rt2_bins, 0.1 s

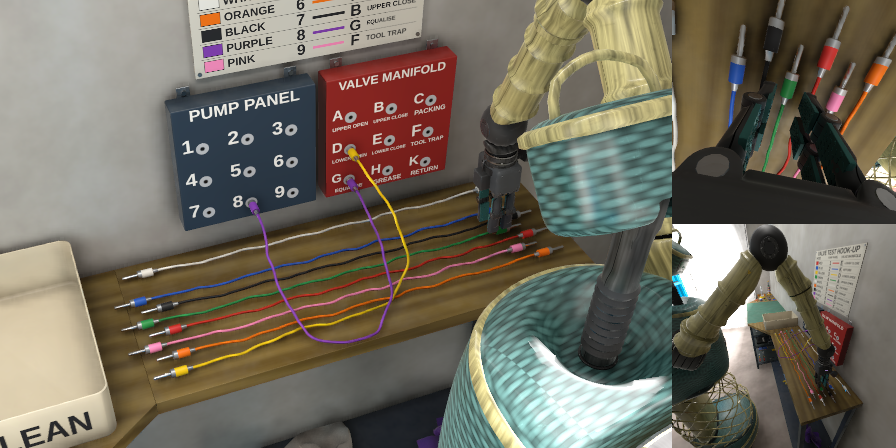R 668 -417 849, -1 -6 -100, -99 16 0, 28. Base. Camera -369 601 2007, 65 -40 -64, -52 -86 1

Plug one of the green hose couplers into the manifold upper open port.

0 128 127 123 128 128 130 191 128 128 128
